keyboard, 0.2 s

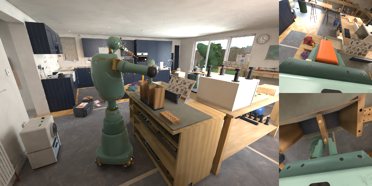R 115 297 1213, 2 100 0, 42 -1 -91, 19. L -145 -8 1893, 78 48 40, 44 2 -90, 42. Base. Camera 1431, 0 32 95, 100 1 0

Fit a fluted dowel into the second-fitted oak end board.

R> d10 r17 s22 L> x10
